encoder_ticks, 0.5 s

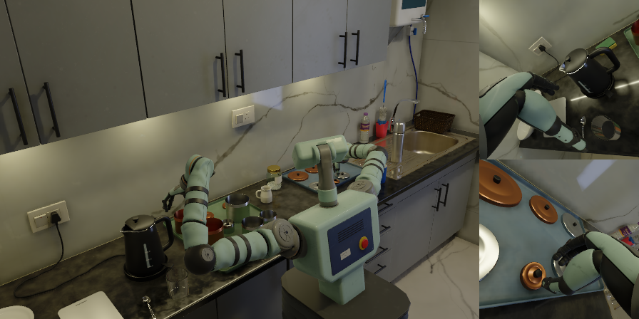R joints 89 90 -104 61 106 -40 43, 563 -662 66, 4 -3 -100, 81 -59 5, 32, tips 13 17 104, 18 62 105, 3 61 105. L joints 150 119 -91 121 144 -139 108, 346 428 350, 0 0 -100, -87 -50 0, 81, tips 13 10 103, 18 -89 104, 3 -90 105. Torso joints 201. Base. Camera -784 1012 1060, 74 -55 -39, -62 -79 -5
3059,3074,863,2741,3252,1591,2542,32,13,17,104,18,62,105,3,61,105,3756,3404,1008,3427,3684,472,3276,81,13,10,103,18,-89,104,3,-90,105,201,0,0,2048

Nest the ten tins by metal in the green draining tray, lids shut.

3046,3063,861,2737,3243,1607,2548,22,13,23,104,18,58,105,3,56,105,3756,3404,1007,3427,3683,473,3275,81,13,10,103,18,-89,104,3,-90,105,201,0,0,2048
